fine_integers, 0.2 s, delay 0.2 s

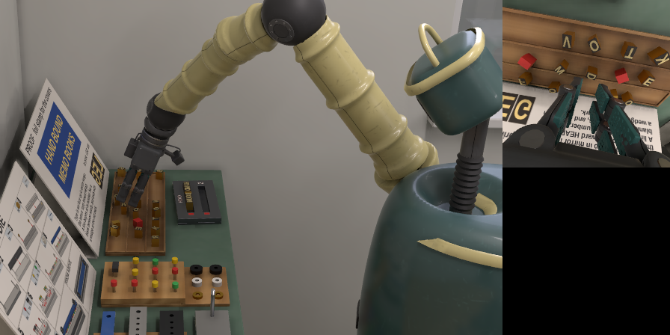R 760 -347 72, 36 5 -93, -14 99 0, 24. Base. Camera 214 1326 997, 14 -89 -43, -98 -18 5
75972,-34656,7196,-1970,27662,366,2416,0,0,0

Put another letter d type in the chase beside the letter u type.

76248,-34637,6892,-1443,27675,279,2357,1,1,4
